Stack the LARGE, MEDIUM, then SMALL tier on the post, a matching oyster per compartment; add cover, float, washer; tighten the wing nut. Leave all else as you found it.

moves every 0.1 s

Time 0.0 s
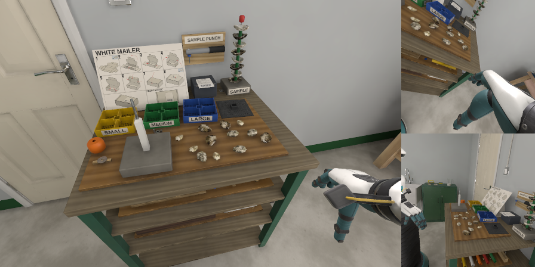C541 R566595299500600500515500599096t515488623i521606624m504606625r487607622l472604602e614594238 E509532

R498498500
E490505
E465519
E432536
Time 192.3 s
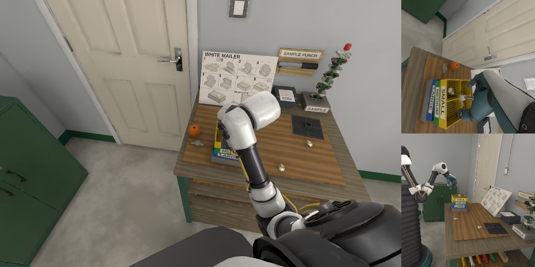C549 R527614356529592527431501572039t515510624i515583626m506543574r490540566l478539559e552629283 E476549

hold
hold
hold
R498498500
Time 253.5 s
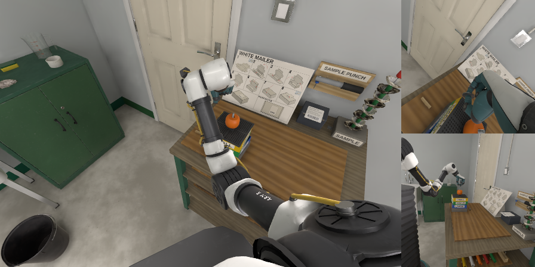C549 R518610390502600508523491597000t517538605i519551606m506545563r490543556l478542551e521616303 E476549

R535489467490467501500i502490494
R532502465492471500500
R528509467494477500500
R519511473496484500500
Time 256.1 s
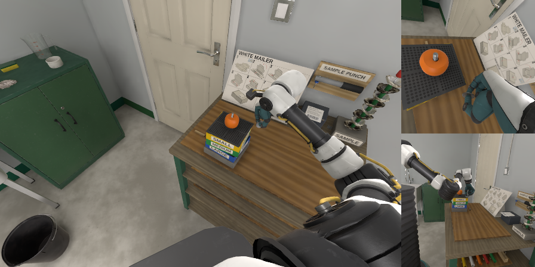C549 R558630373502596473491527596000t517538606i520551607m506545563r490543556l478542551e595598292 E476549

R530555491503505500500
R528555490506504500500
R526554490507503500500t503511494
R521547491505502500500
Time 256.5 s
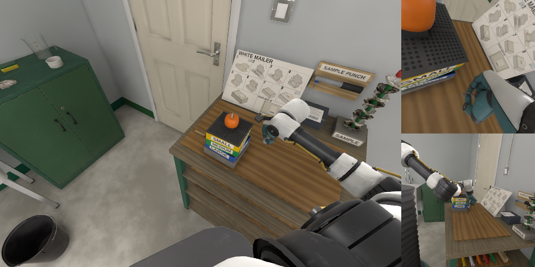C549 R570654370501597477497523597000t517538606i520550607m506545563r490543556l478542551e602597282 E476549

R516537493503502500500
R509520497
R503508498
hold
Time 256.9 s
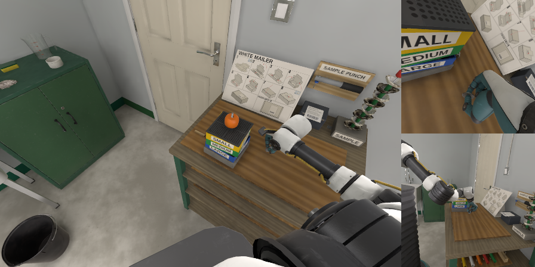C549 R575664368500598479499521598000t517538606i520550607m506545563r490543556l478542551e601600278 E476549

hold
hold
R499504500
R499509500
R498513500
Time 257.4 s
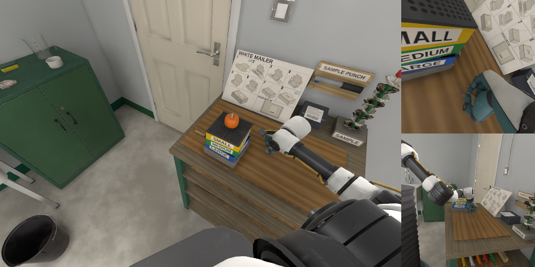C549 R575666368500598479499521598000t517538606i520550607m506545563r490543556l478542551e600602278 E476549

R498511500
R499507500
hold
hold
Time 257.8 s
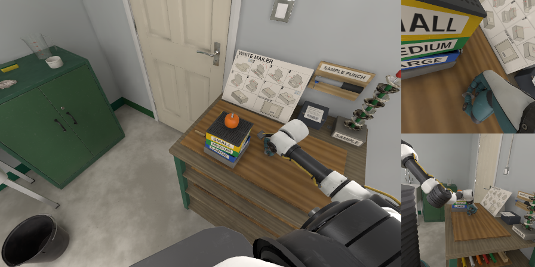C549 R575669368500598479499521598000t517538606i520550607m506545563r490543556l478542551e597605277 E476549

hold
Rt502506498i501495497
Rt500501500i500499500
Rt500498500i500502500
Rt500495500i500504500
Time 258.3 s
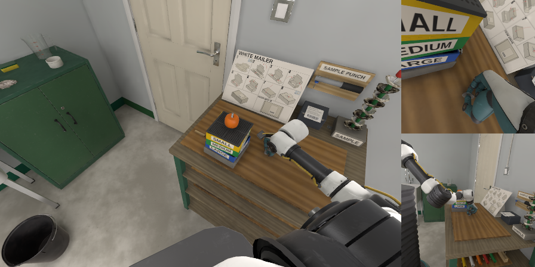C549 R575669368500598479499521598000t517537606i520552607m506545563r490543556l478542551e597605277 E476549

Rt500489500i499514500m500500502r500499502l500499501
Rt499480501i497525500m500499506r500500504l501497503
Rt499485500i497520500r500499504l501498505
Ri498511500m500500506r500498506
